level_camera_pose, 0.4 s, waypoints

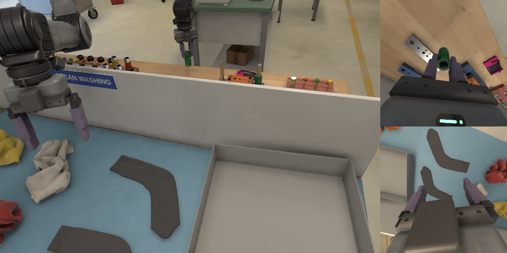R -300 342 376, 4 97 -24, -99 0 -16, 94. L -66 563 1158, 0 100 0, 95 0 30, 30. Base. Camera 727, -6 66 75, 100 9 0
R425585344504597476401500484094 L483641539500600500595500530030 B500500500

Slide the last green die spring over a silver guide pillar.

L517625522500600500598500520000
